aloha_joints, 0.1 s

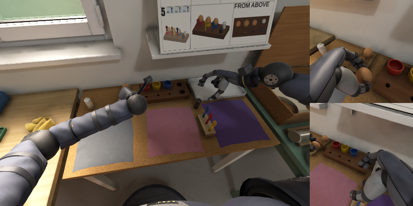R joints 0 83 -6 121 -96 40 -146, 470 -291 193, 2 47 -88, 99 8 7, 66, tips 15 6 124, 24 87 125, 6 87 125, -10 40 66, -21 39 60. L joints 52 16 -77 97 1 -94 130, 590 10 85, 48 -30 -83, -65 -75 -10, 35, tips 15 -18 124, 23 -67 125, 6 -68 125, -10 -43 56, -22 -42 51. Torso joints 664. Base. Head -10 52. Camera 124 -13 609, 61 -11 -79, -17 -98 0
[0.915, 0.272, -1.347, 1.699, 0.015, -1.643, 2.272, 0.36, 0.015, -0.018, 0.124, 0.023, -0.067, 0.125, 0.006, -0.068, 0.125, -0.010, -0.043, 0.056, -0.022, -0.042, 0.051, 0.001, 1.443, -0.105, 2.118, -1.671, 0.702, -2.549, 0.68, 0.015, 0.006, 0.124, 0.024, 0.087, 0.125, 0.006, 0.087, 0.125, -0.010, 0.040, 0.066, -0.021, 0.039, 0.060, 0.664, 0.000, 0.000, 0.000, -0.174, 0.908]

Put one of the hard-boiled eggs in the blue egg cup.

[0.937, 0.210, -1.357, 1.649, 0.027, -1.596, 2.231, 0.21, 0.016, -0.027, 0.123, 0.023, -0.063, 0.124, 0.007, -0.063, 0.124, -0.010, -0.043, 0.055, -0.022, -0.042, 0.051, -0.002, 1.442, -0.105, 2.118, -1.672, 0.699, -2.550, 0.68, 0.015, 0.007, 0.124, 0.024, 0.087, 0.125, 0.006, 0.087, 0.125, -0.010, 0.040, 0.065, -0.021, 0.039, 0.060, 0.665, 0.000, 0.000, 0.000, -0.175, 0.908]
